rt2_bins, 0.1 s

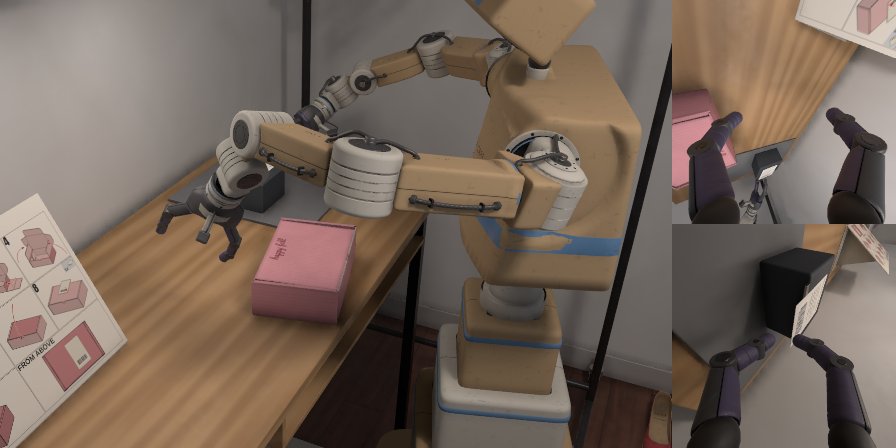R 548 -422 85, 60 65 -46, 15 48 87, 20, tips 0 -18 146, 0 18 147. L 585 180 182, 45 -33 -83, 89 9 45, 100, tips 0 59 146, 0 -58 147. Base. Camera 237 1336 897, 8 -87 -49, -99 -11 3

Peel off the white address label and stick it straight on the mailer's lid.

0 129 129 128 128 128 128 215 128 128 128 128 128 128 128 128 128 128 128 128 51 128 128 128 128 128 128 128 128 128
